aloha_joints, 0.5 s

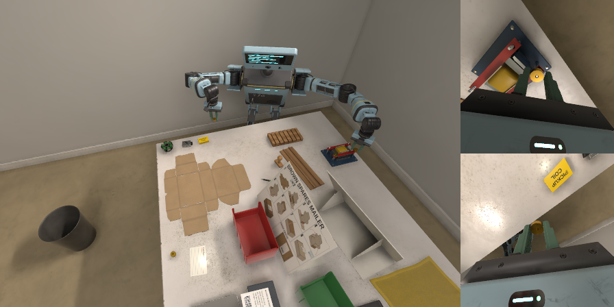R joints 148 58 -93 104 -75 101 -133, 501 -317 157, 1 1 -100, 0 -100 -1, 25. L joints 145 58 -113 52 102 -91 143, 580 591 80, 0 0 -100, 49 87 0, 30. Torso joints 264. Base. Camera 1603 19 1107, -64 -14 -75, -18 98 -3
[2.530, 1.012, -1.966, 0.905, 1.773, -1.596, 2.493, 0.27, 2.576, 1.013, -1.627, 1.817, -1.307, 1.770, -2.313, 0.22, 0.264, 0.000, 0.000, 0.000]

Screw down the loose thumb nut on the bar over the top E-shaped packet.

[2.527, 1.014, -1.961, 0.904, 1.772, -1.593, 2.569, 0.00, 2.576, 1.012, -1.627, 1.816, -1.307, 1.770, -2.313, 0.00, 0.264, 0.000, 0.000, 0.000]
